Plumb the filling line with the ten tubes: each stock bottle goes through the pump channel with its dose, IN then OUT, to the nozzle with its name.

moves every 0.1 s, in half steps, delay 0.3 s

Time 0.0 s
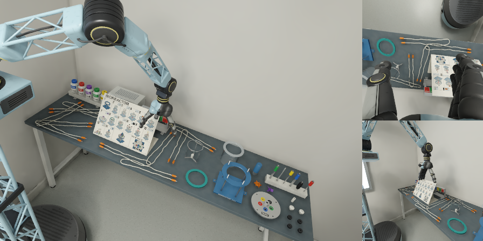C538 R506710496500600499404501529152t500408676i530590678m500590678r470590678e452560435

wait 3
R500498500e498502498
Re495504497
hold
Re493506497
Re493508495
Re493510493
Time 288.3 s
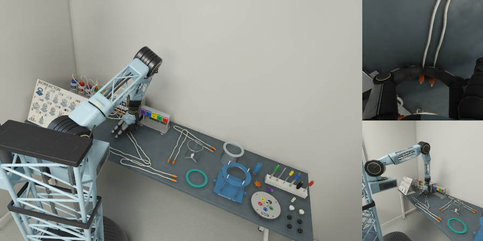C538 R457799577495600496424493436001t500487658i530625657m500511661r470621660e480631524

Ri500493506r500499501
Ri500494505
R502502498i500496503
R510496488i500499500
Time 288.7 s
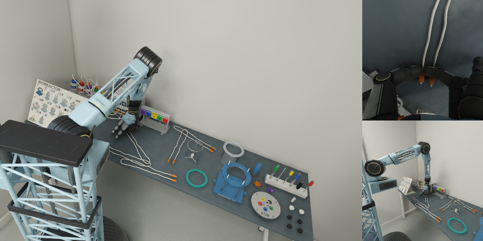C538 R457799577495600496424493436000t500487657i530621660m500510660r470618663e480631524

R520488476r500501499
R527478469t500502499
R529472467i500502499r500502498
R522458474r500502498
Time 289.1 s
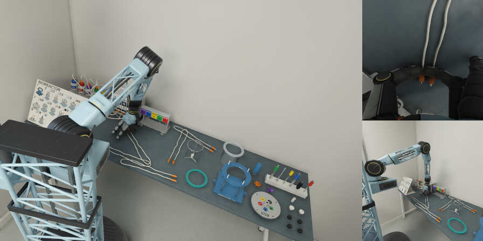C538 R458799576495600496424493436000t500487657i530615665m500510660r470619662e481631524

R514448486i500500501
R505464493i500498501
R500488498i500499501r500503497
Ri500501499
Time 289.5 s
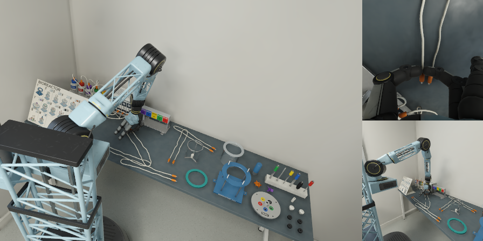C538 R463793570495600496424493436000t500487657i530617663m500510660r470617664e484624518

Ri500499500
R500496498i500501499
R500480500i500498501r500505496
R502462502500502500500
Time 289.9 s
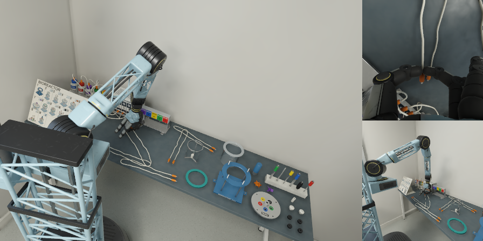C538 R464788569495600496424493436000t500487657i530617664m500510660r470614666e485621515

R509450505502512500500
R516448512504526497500
R528460520503544495500
R534474523505556495500i500501500
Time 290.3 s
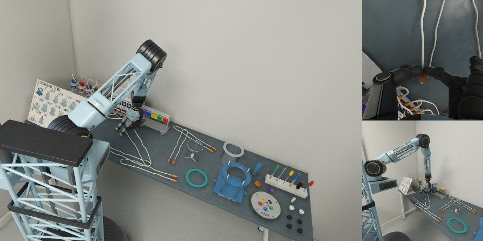C538 R464783569495600496422493437000t500487657i530615665m500510660r470615665e485618513

R539480526508562497500i500501499r500504497
R541480526508562497500i500501499
R540480524508562497500i500501499r500504496
R537486526508560497500
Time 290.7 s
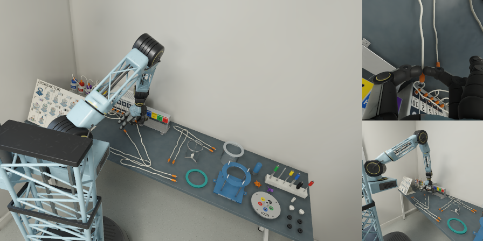C538 R469776572497600501408497462000t500487657i530615665m500510660r470616665e481610510

R536494533508550499500i500502499r500502498
R530506538506536499500
R524518535504520499500
R515520532
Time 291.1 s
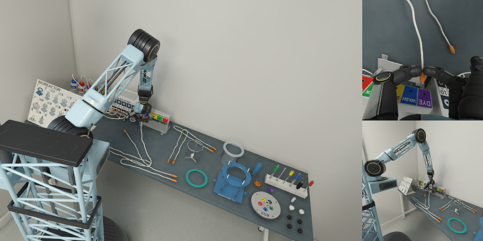C538 R479772579501600508401500512000t500487657i530617663m500510660r470616665e476606511

R507514517
R501504506
hold
hold
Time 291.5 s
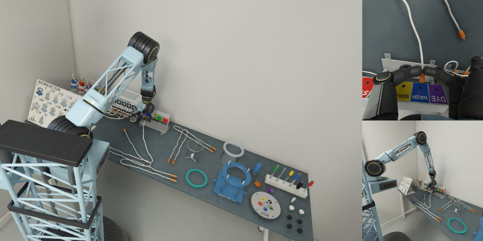C538 R483775586502599510403499525000t500487657i530618663m500510660r470616664e475610515

R500494502496504501500
R503488504494508501500
R501486506492510501500
R501488504492510501500
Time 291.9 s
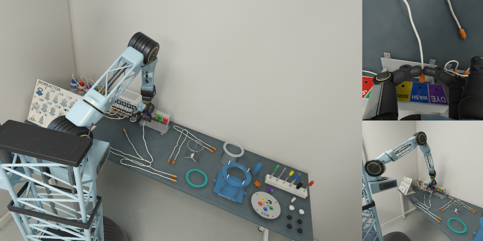C538 R483775586502599510403499525000t500487657i530618663m500510660r470616664e475611515

R501496506r500504497
R503502508498502500500i500499500
R504508510r500503497
R504508510i500498501
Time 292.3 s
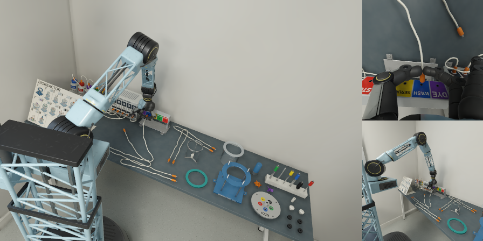C538 R483773587502600505405500531000t500487657i530618663m500510660r470616664e475611516

R502508510
R502504510i500499501r500503498
R499498508504496499500
R499490508508492497500i500499501m500496498
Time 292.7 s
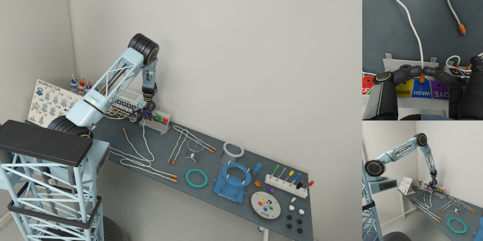C538 R484774589501600504405500532000t500487657i530616664m500510660r470616664e475613517

R497486509508490497500r500503498
R497486509508490499500t500503498i500499501m500496498
R500490510506494499500t500504498i500498501m500495498r500500499
Rt500505497i500497502m500494497r500499500
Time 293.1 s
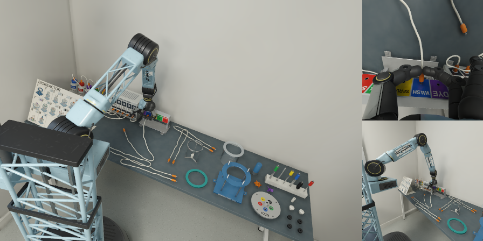C538 R484774590502600506404500529000t500487658i530615664m500509659r470617664e475613517

R500496510t500506497i500496503m500493497r500497502
Rt500507496i500496503m500492496r500492505
hold
Rt500508495i500496503m500491495r500492505
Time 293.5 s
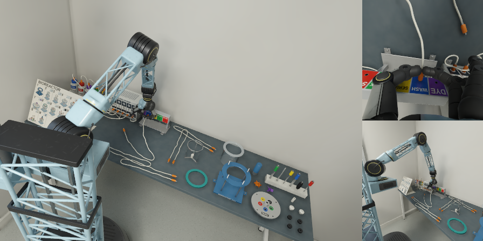C538 R484773590503600510403500525000t500486659i530613666m500509659r470617663e475611516

Ri500496502m500490494r500495504
R502496514t500509495i500499501m500489494r500498502
R503496520t500509494i500502499r500501499
R506496525t500510494i500504498m500488493r500503498
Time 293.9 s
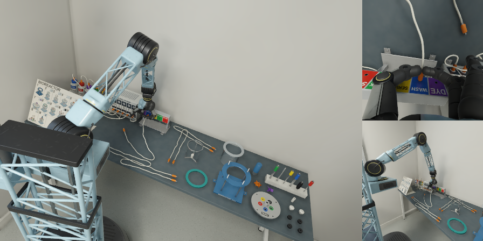C538 R484773591503600510403500525000t500486659i530609669m500509660r470609669e475611516

R507496531i500502498m500487493
R507494531t500511494i500503498m500486492
R507490529
R506486527t500511493i500499500m500485490
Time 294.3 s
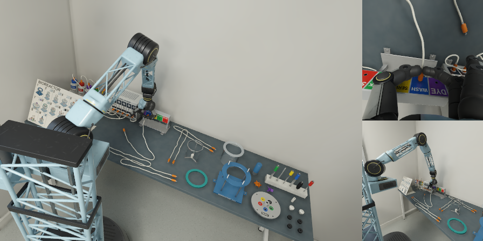C538 R484773591502600509403500525000t500486659i530610669m500509660r470609669e475612516

R506480527t500512493i500499500m500484490r500499500
R506484525t500512492m500483489r500499501
R504492526t500513491i500499501m500482488r500499501
hold
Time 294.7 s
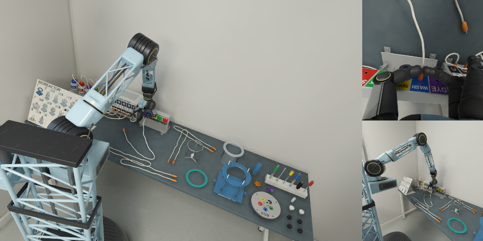C538 R484772592502600509403500525000t500486659i530611668m500509660r470610668e475613516

Rt500514491i500497502m500480487r500498501
hold
Rt500515490i500498501m500479486r500498501
Ri500498501
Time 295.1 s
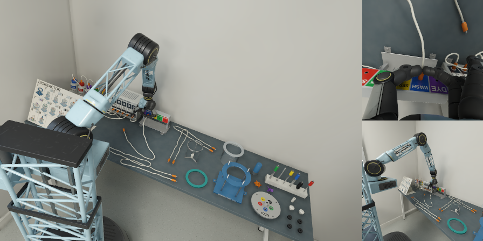C538 R484772592502600509403500525000t500487659i530610669m500509660r470609669e475612516

R503496516t500512491i500502499m500482488r500502499
R501498504500500500500t500504495i500510494m500494494r500509494
R500498498t500496499i500515489m500506499r500515489
R499498496t500494499i500513490m500509500r500515489
R499496496t500493499i500505496m500510501
Ri500505496m500506501
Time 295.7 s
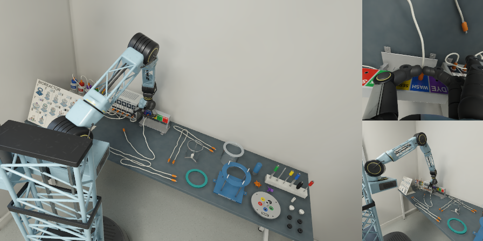C538 R484772592502600509403500526000t500486659i530611668m500509660r470610668e475612516

Rt500498500i500504496m500502500
Rr500502498
Ri500503497
R497486496i500505496
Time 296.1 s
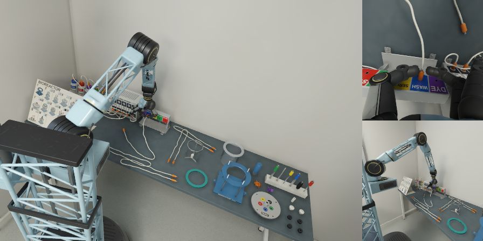C538 R484772591502600509403500525015t500480658i530622660m500518660r470623658e475611516

R497470492i500503497
R487456484500496500500i500503497
R476452476498490500500
R452472469494478501500
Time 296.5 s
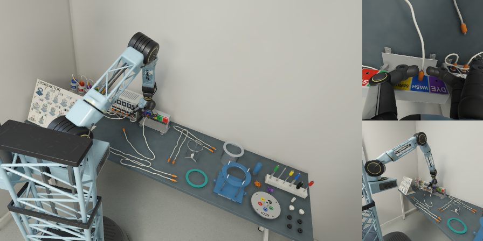C538 R484771591502600509403500525015t500480658i530622660m500518660r470623659e475611515

R427502465492464503500
R415522463493458505500
R413528463493456505500
R415530463493456505500
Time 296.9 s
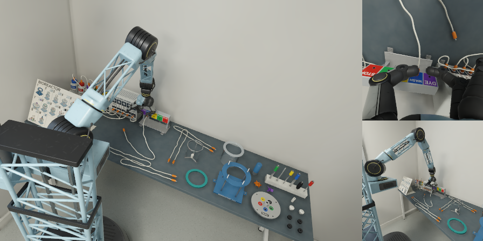C538 R479763586502600507401500517015t500480658i530625657m500518660r470623659e473603510

R415536465493458505500
R430544469495466505500
R449550476497476505500
R469548487497484505500
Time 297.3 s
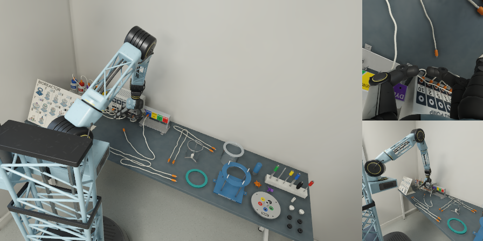C538 R460768578497600502401497485015t500480658i530625657m500518660r470623659e471604512

R485542494
R496528499
R500512498500500500500
hold
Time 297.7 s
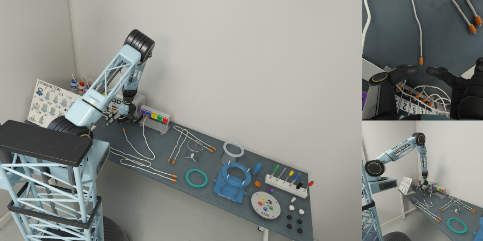C538 R448778573494600498406494465015t500480658i530625657m500518660r470623659e470611518

hold
R500514500
R500532500
R500548500
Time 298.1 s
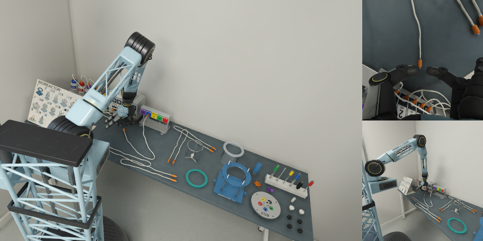C538 R448782573494600497407493465015t500480658i530625657m500518660r470623659e470613520

R502552500
R502546500502498500500
R500540500
R500532498
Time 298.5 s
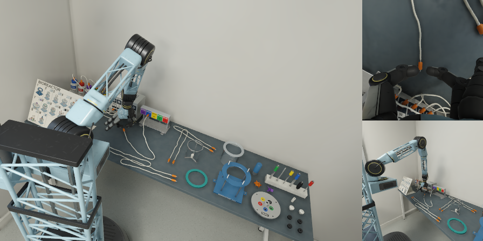C538 R448788573494600497407493465015t500480658i530625657m500518660r470623659e470618523

R500524498t500502500m500499500r500502498
R500514500t500505500m500495500
R500510500
Rt500504500m500495500
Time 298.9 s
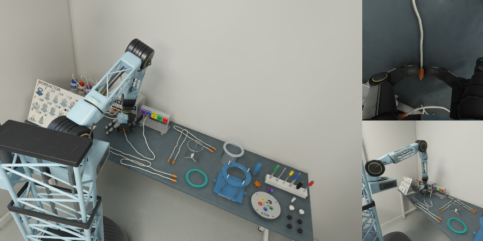C538 R448796573494600498407493464015t500480658i530625657m500518660r470623659e470625527

R500504500t500503500m500495500
Rt500503500m500495500
Rm500495500
Rt500499500m500499499
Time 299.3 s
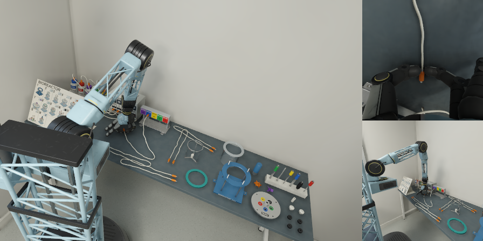C538 R448799573494600498407494464006t500484658i530625657m500514660r470622659e469626528

R500504498t500502499i500496504m500494497r500500499
Rt500505497i500493506m500490494r500496503
Rt500507497i500493506m500488493r500493506
Rt500505498i500492506m500491495r500494505
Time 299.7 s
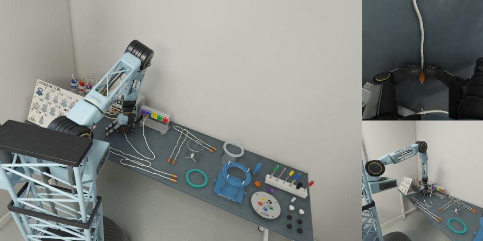C538 R448799573494600498407494464001t500486657i530625657m500510661r470622659e469626528

Ri500492506m500491495r500496503
R499502496i500492506m500493496
R506494485t500502500i500494504m500496499r500502499
R512484472500500500500i500499500m500496498r500505496
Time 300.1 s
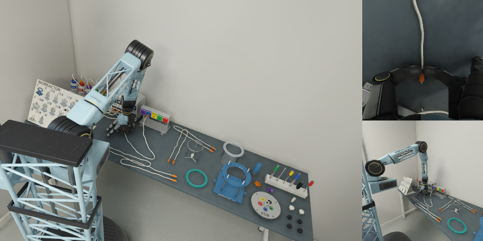C538 R448800573494600498407494464000t500486657i530617663m500509659r470614666e469626529

R516478461t500503499i500503497m500495498r500506495
R516472461i500505496r500505495
R511458470i500505496r500506495
R507448483
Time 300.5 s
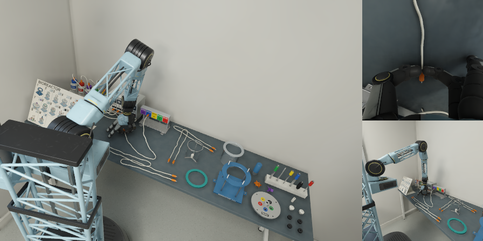C538 R449798570494600498407494464000t500486658i530609669m500509660r470614666e470624527

R503462491
Ri500501500
Ri500501500
Ri500501500
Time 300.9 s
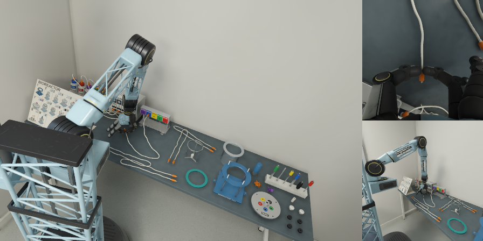C538 R452790564494600499407494464000t500486658i530615664m500509660r470615665e471615521

R500498500
R500482500
R500460502
R493440509502504502500
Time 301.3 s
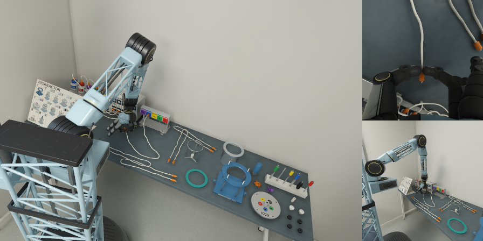C538 R452788563494600498407494464000t500486658i530617664m500509660r470616664e472614520

R481432519503512506500
R458442543506524511500
R442460566508534515500
R430476580509540519500
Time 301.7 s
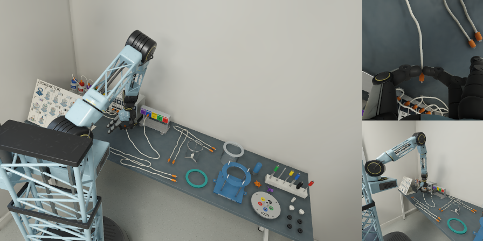C538 R451781564494600499407494465000t500486658i530617663m500509660r470616664e472609516

R425484585508544523500
R424486583508544525500
R426486583506542525500i500501499r500505496
R424484583506542525500
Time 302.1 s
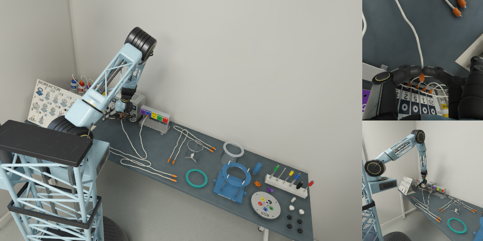C538 R440771577485599507402486486000t500486658i530617663m500509660r470616664e472606513

R427482585504540528500
R441494576504532524500
R461512569503524518500
R477524556502514510500
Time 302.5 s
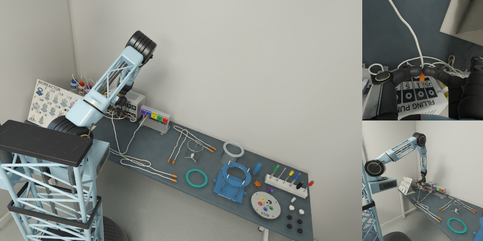C538 R423768595471594518407468516000t500486658i530617663m500509660r470619662e472612518

R491526546
R501516528
hold
R500500500
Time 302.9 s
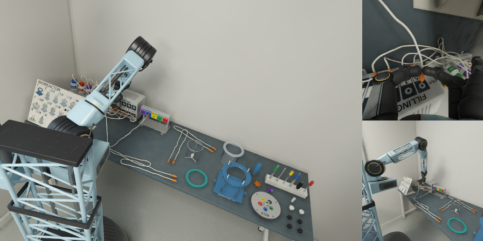C538 R414769610464590525416457533000t500486658i530618663m500509660r470621661e472621524

hold
hold
R504492499494500503500
R508482499489502506500i500499500
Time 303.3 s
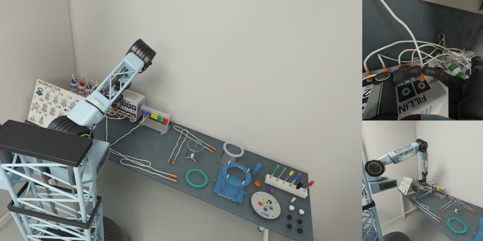C538 R414771614463590526416456533000t500486658i530618663m500509660r470621661e472624526

R509486503491502506500i500499501r500499500
R505498505
R500506510i500499501r500499500
R498506512r500497503
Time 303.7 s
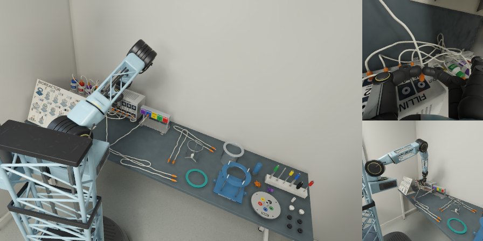C538 R414769614462590522417456535000t500486658i530617663m500509660r470621661e473624525

R500506510i500498501r500496503
R502506510
R501500508506500497500i500499501r500499501
R503492508512500496500i500499501r500498501
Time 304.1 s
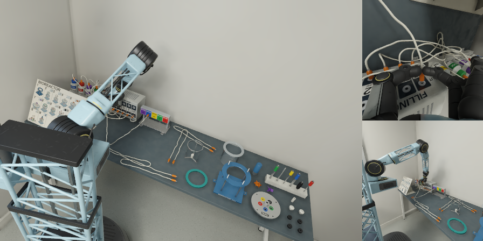C538 R415770615461590521418456536000t500486658i530616664m500509660r470619661e474626526

R505490507512500496500i500498501
Rt500504498i500498502m500494497r500498501
Ri500497502r500498502
Rt500506497i500497502m500493496r500497502
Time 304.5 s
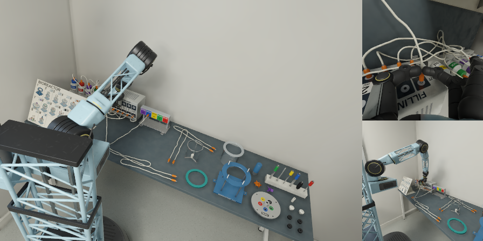C538 R415770617462590523417456534000t500486658i530615664m500509660r470617664e473626526

Rm500492496r500495503
Ri500497502m500491495
Rt500507496i500496502r500496502
Rt500505497m500494496
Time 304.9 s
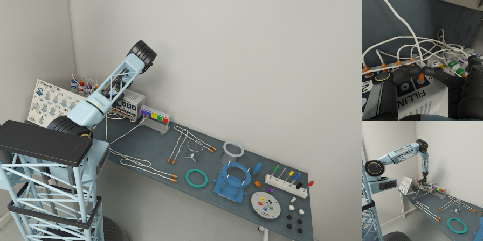C538 R415769617463589526417456533000t500485658i530611667m500509660r470613666e473625526

Rt500504498i500501500m500495498r500501500
Ri500504498r500504498
Ri500505497r500505497
R508498509i500504497m500495497r500505497
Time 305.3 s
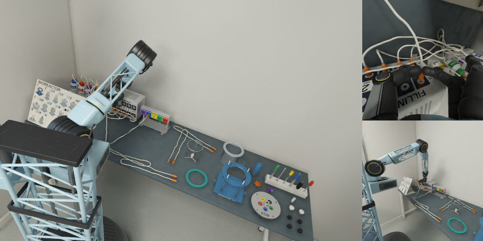C538 R415769617463589526417456533000t500486658i530607670m500508660r470607669e473625526

R510498515i500505496r500505497
R513498520i500505497r500504497
R516498524r500502498
R518496525t500505497m500493496
R516492524t500506497i500502498
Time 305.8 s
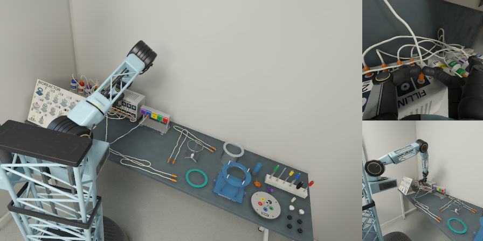C538 R415770617463589526417456533000t500485659i530613666m500509660r470615665e473626526

R513490516m500491495r500500501
R517486516
R517486516t500507496i500503498m500489494r500498501
R513490516m500488493r500499500
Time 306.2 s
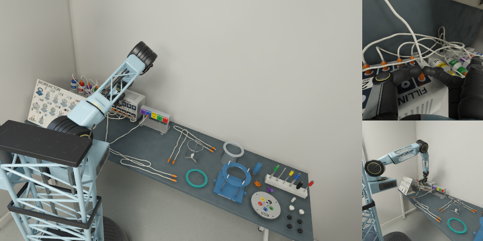C538 R416769619463589525417456533000t500486658i530617663m500509661r470616664e474627526

R511496516t500509495m500487492
Ri500501499m500486491r500499501
hold
Rt500510494i500498501m500485490r500497502
